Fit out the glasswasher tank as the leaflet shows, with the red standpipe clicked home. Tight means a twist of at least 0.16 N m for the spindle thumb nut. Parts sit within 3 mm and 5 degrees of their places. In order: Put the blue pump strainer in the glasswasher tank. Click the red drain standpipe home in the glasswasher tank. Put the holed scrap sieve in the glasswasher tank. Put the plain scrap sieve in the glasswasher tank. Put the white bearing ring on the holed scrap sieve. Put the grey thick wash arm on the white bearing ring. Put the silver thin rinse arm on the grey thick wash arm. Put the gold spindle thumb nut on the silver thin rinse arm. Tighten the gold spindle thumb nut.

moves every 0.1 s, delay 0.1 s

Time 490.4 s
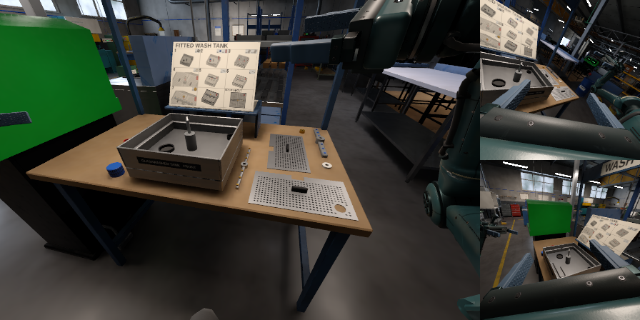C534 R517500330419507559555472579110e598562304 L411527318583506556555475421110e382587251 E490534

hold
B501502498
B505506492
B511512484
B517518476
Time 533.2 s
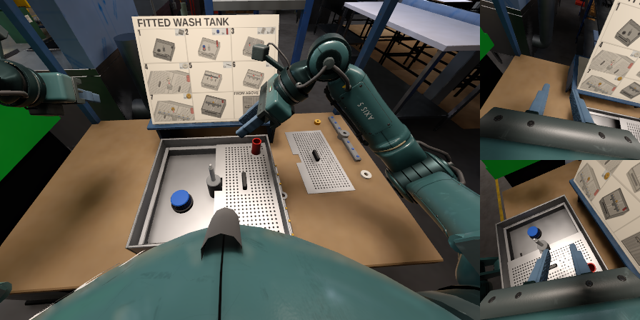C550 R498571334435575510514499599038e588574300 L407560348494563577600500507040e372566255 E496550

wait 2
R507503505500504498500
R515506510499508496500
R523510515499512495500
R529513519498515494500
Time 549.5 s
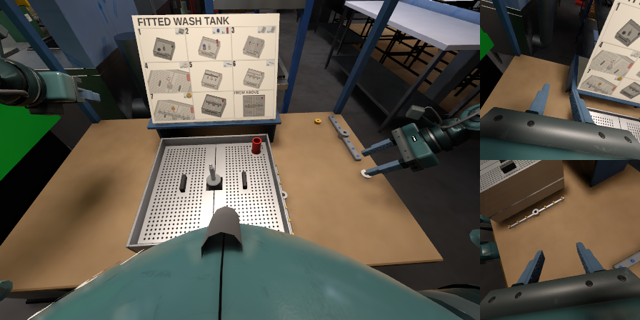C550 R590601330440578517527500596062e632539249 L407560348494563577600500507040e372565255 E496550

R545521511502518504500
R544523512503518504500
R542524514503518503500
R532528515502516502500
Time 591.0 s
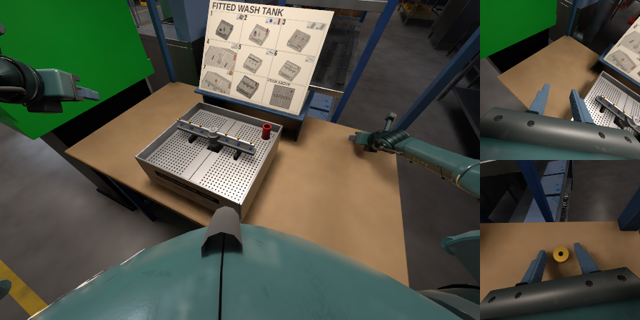C550 R624632390514564575598500482054e616566279 L407559348494563577600500507040e372565256 E496550

R500500499500501500462
hold
hold
hold
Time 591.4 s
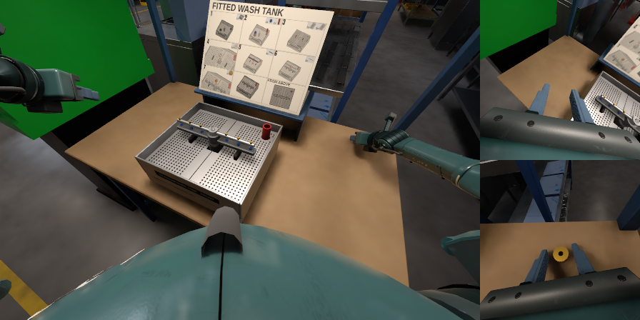C550 R624632390515564575598500481041e616566279 L407559348494563577600500507040e372565256 E496550

hold
hold
hold
hold
R498488500500499500500
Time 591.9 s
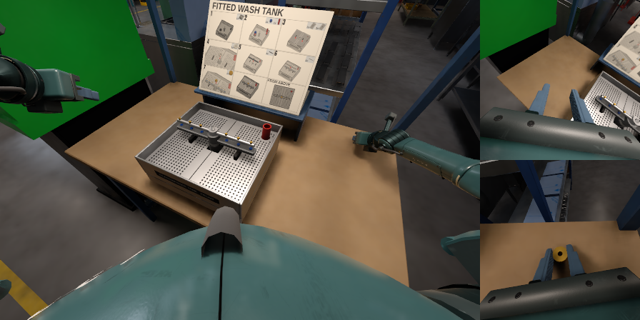C550 R624632390515564575598500481026e616566279 L407559348494563577600500507040e372565256 E496550

R494475499500497500500e510483495
R481467493500492500500
R466466487499487500500
R457467484499484500500
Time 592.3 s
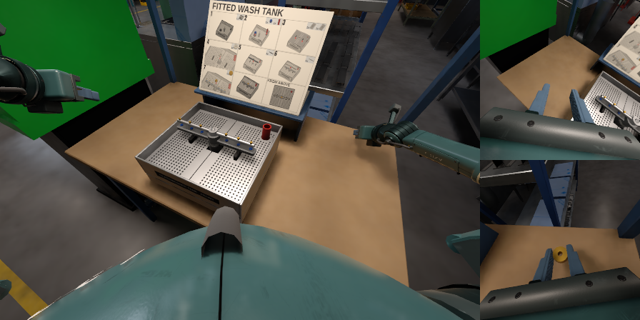C550 R618621388508564576599500489026e620560276 L407559349494563577600500507040e372565256 E496550

R453469483500483500500
R452470482500483500500
R452471483500482501500
R450473484500482501500
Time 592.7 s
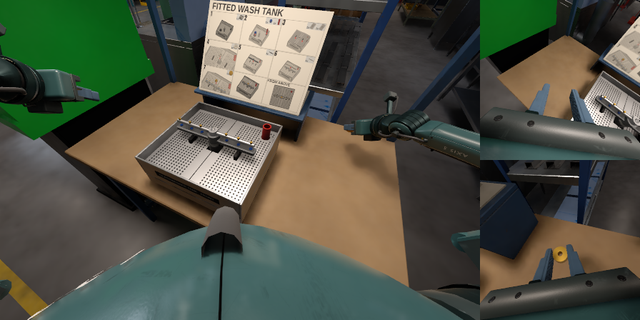C550 R598607380490565576599499514026e625553269 L407559348494563577600500507040e372565256 E496550

R448475484500482500500
R447477484500481500500
R447479485500481501500
R445482487500482501500e497497509
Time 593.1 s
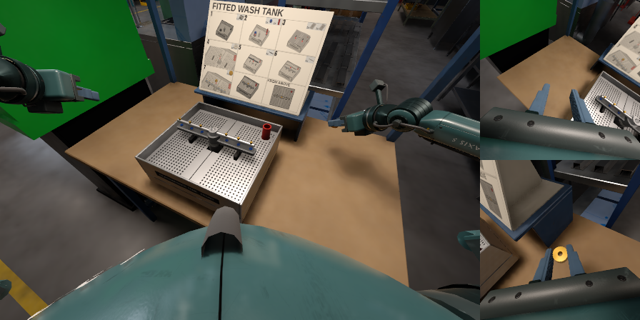C550 R576596373469565570591500541026e627550268 L407559348494563577600500507040e372565256 E496550

R444484488500482500500
R444487488500482500500
R444489488500482500500
R443489488500482500500
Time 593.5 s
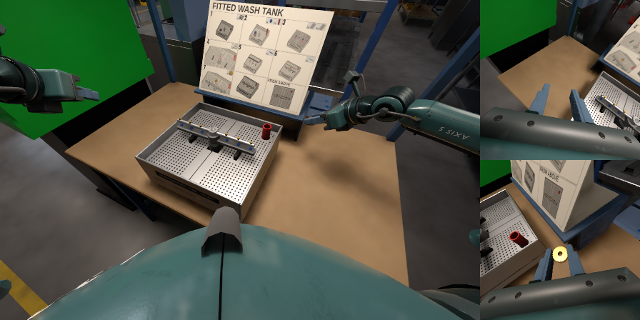C550 R551590367451564559577500564026e624550273 L407559348494563577600500507040e372565256 E496550

R443490488500483500500
R444491488500483501500
R445490489499482501500e479502528
R445490489500482500500
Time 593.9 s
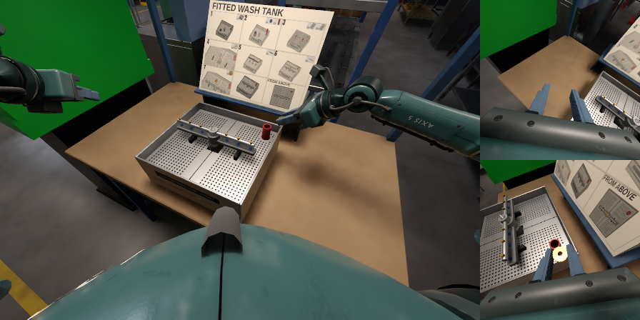C550 R526586362437564544557500582026e617553284 L407559348494563577600500507040e372565256 E496550

R444490488500483500500
R445490487500483500500
R446489487500483500500
R451489487500485500500
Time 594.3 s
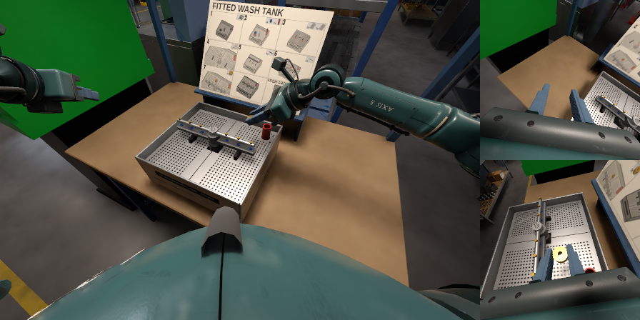C550 R502581356428565525533500594026e605554297 L407559348494563577600501507040e372565256 E496550

R458490488500489501500
R470496491500493501500
R481502495
R491503499500499500500
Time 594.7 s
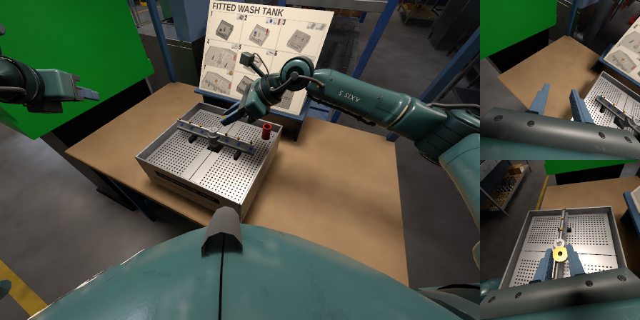C550 R486578352425564514518500598026e593554306 L407559348494563577600500507040e372565256 E496550

hold
R500500500
hold
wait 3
R490501502
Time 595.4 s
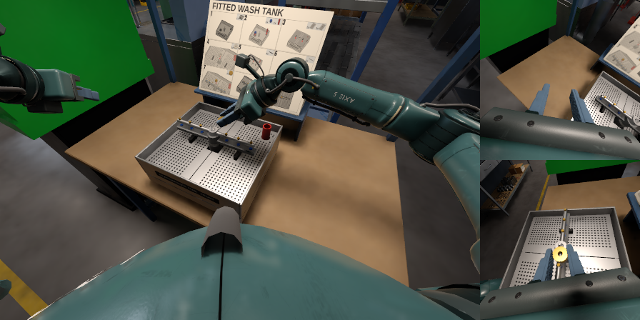C550 R484579352425565514518500598026e591555307 L407559348494563577600500507040e372565256 E496550

R481502503
R480503503
R485504502
R492506501
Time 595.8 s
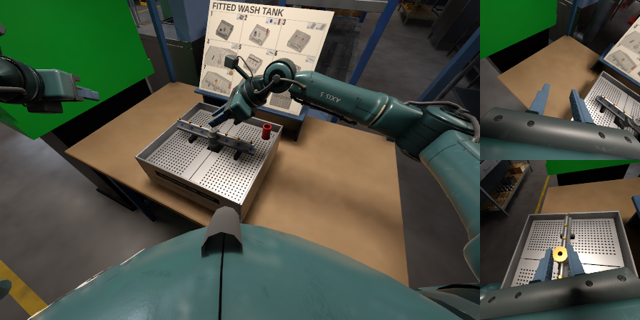C550 R477580353425565514518500598026e586555309 L407559348494563577600500507040e372565256 E496550

R498508501
R500509500
R500509499
R500506500
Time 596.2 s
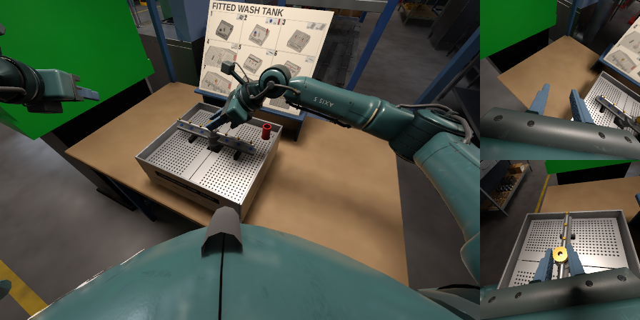C550 R476584353425565514518500598026e584557310 L407559348494563577600500507040e372565256 E496550

hold
R500501500
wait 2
R500501500500500500512
hold
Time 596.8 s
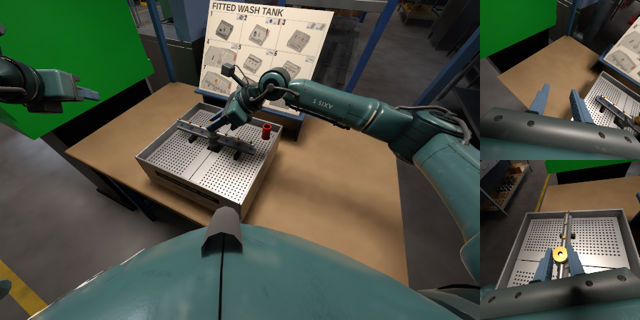C550 R476584353425564514518500598026e584557309 L407559349494563577600500507040e372565256 E496550

hold
hold
R500500500499500498500
R500500499498500494500
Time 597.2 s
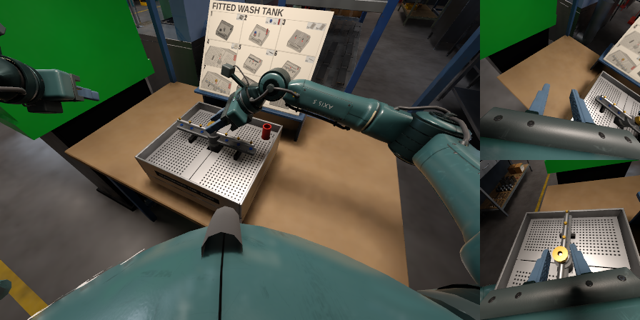C550 R476585353425564514518500598038e584558309 L407559348494563577600500507040e372565256 E496550

R500500499498500490500
R500501500497500487500e486480509
R500501500497500484500
R501501500497500483500
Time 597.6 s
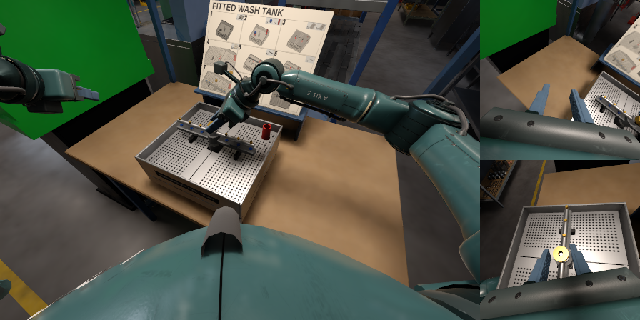C550 R476585353434574512518500598038e579552312 L407559348494563577600500507040e372565256 E496550

R501502500497500483500
R501501500497500483500
R501501499497500482500
R501501499497500482500
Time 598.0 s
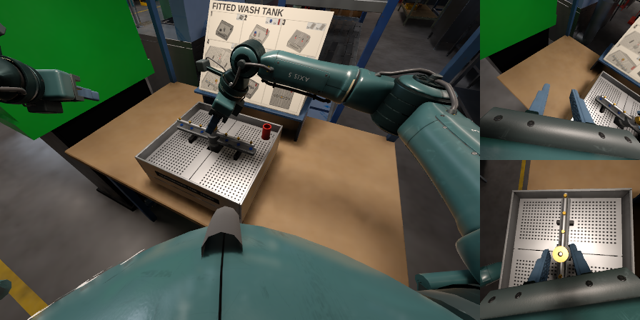C550 R476586353456589508518500598038e569543316 L407559348494563577600501507040e372565256 E496550

R501502500497500483500
R501502500496499483500
R501501499497499484500
R501501499498500486500
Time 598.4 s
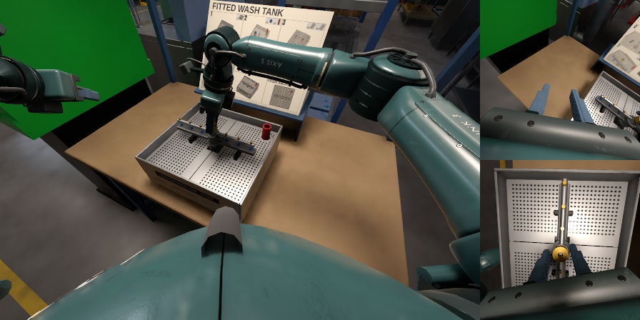C550 R477586353481598503518501598038e555537317 L407559348494563577600501507040e372565256 E496550

R501500500498500489500
R501500500499500492500
R501500500499500495500
hold
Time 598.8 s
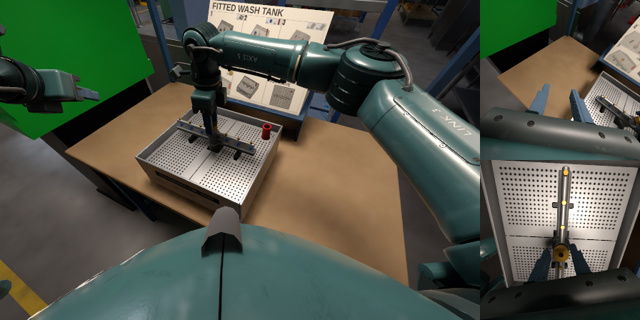C550 R477586352498600500517500598038e545534317 L407559348494563577600500507040e372565256 E496550

hold
hold
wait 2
R500500500500501500482
R501500501500502500500
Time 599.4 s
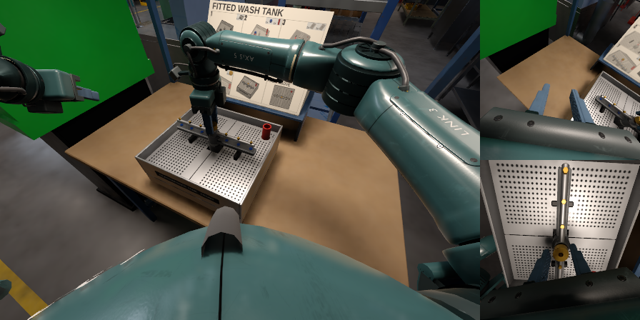C550 R478586352500600499517501598038e544534316 L407559348494563577600500507040e372565256 E496550

R501500501500503500500
R501500499500507500500
R501500499500524500500
R501501499500542500500
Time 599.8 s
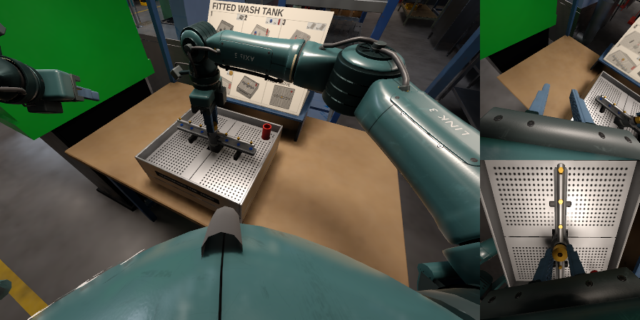C550 R478586353500600500521500598026e544534316 L407559348494563577600500507040e372565256 E496550

R501501499500550500490
R501501499500551500500
R501501499499552500500
R501500499499552500500
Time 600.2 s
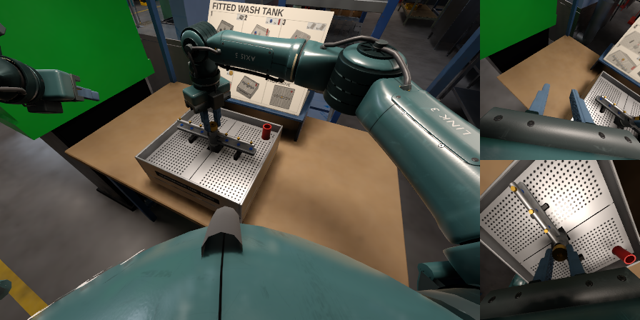C550 R478586353500600500580500560026e545533316 L407559348494563577600500507040e372565256 E496550

R500500499499552500500
R500500499499552500500
R500500499499552500500
R500500499499551500500
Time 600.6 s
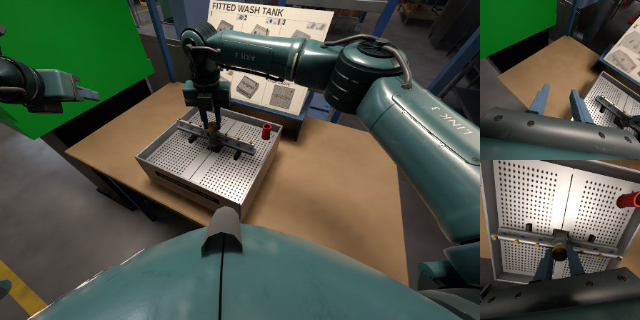C550 R478586353500600500599500486026e544533316 L407559348494563577600500507040e372565256 E496550

R500500499499551500500
R500500499499551500500
R500500499499552500500
R500500499500552501500
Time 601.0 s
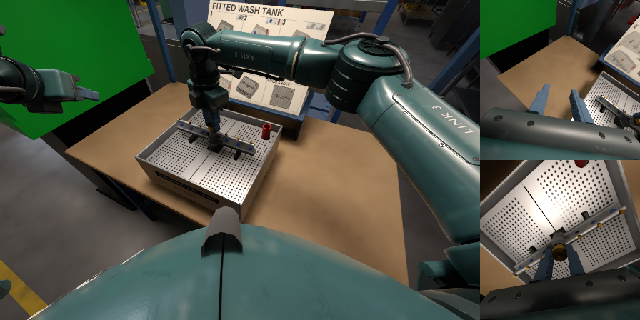C550 R478587353500600500561500421026e544532316 L407559348494563577600500507040e372565256 E496550

R500500499500551501500
R500500499499548500510
R500500499499531500508
R500500500500509501500
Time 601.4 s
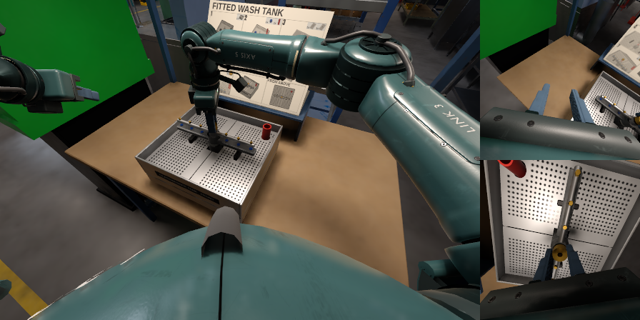C550 R478587353500600500490500400026e544532316 L407559348494563577600500507040e372565256 E496550

R500500501500480501500
R500500500500456500500
R500500500500447500500
R500500500500445500500
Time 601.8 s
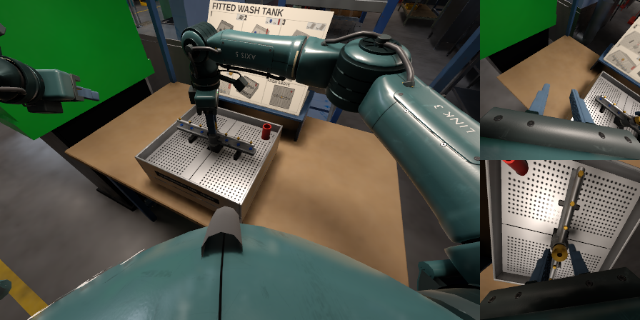C550 R478587352500600500513500401034e545532316 L407559348494563577600500507040e372565256 E496550

R500500500500445500500
R499500500501445500500
R500500500501445500500
R500500500500445500500
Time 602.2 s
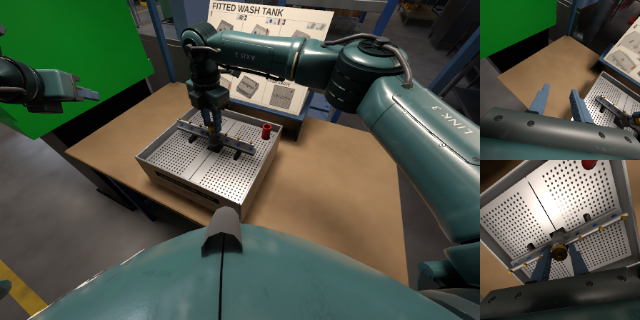C550 R478587353500600500575500434034e544533316 L407559348494563577600500507040e372565256 E496550

R500500500500446500500
R500501500500445500500
R500501500500445500500
R500500500500445500500
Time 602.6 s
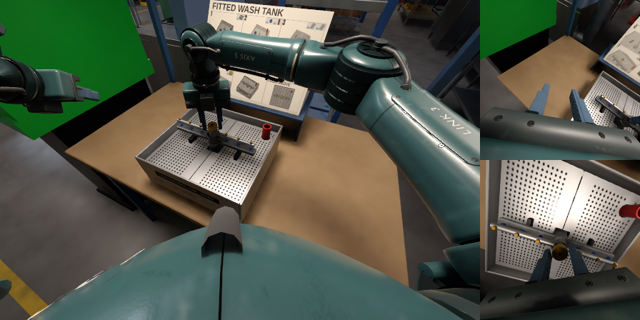C550 R478587352500600500598500522034e544533316 L407559348494563577600500507040e372565256 E496550

R500500500500445500500
R500500500500446500500
R500500500500445500500
R500500500500445500500
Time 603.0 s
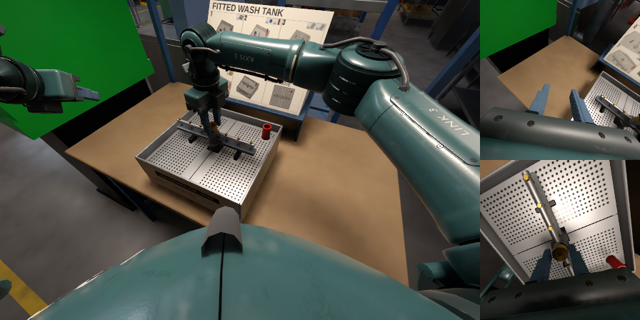C550 R478587353500600500550500587034e544534316 L407559348494563577600500507040e372565256 E496550

R500500500500445500500
R500500500500445500500
R500500500500445500500
R500500500500445500500
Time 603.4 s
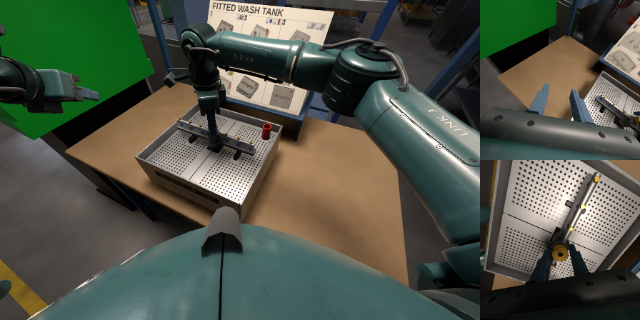C550 R478587352501600500470500595034e544534316 L407559348494563577600500507040e372565256 E496550

R501500500500446500500
R501500500500446500500
R500500500500445500500
R499499500500445500500
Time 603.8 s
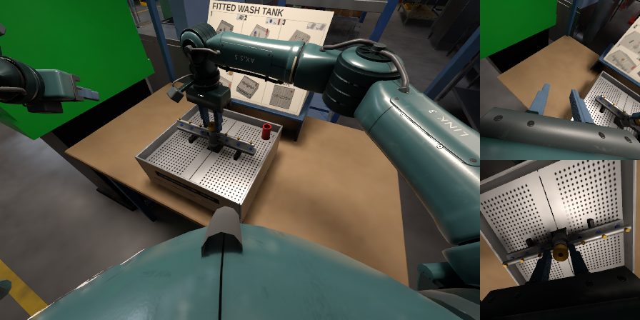C550 R478587352501600500409500542034e544534317 L407559348494563577600500507040e372565256 E496550

R500499500500446500500
R500500500500445500500
R500500500500445500500
R500500500500449500500
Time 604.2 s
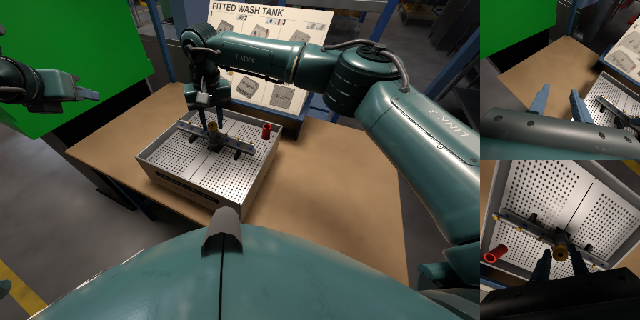C550 R478587352500600500408500461034e545535317 L407559348494563577600500507040e372565256 E496550

R500500500500468500500
R500500500500489500500
hold
hold
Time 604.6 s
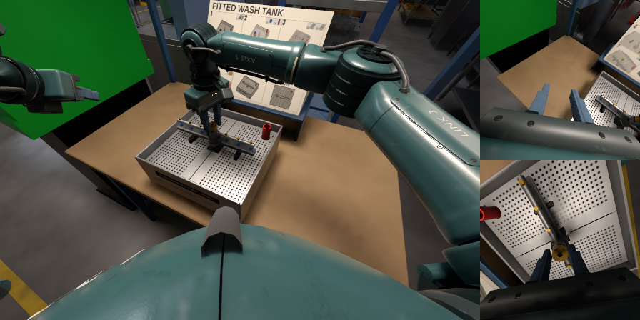C550 R478587352500600500437500422034e545535317 L407559348494563577600500507040e372565256 E496550

R500500501500501500486
R500500501500506500500
R500500500500525500500
R500500500500544500500
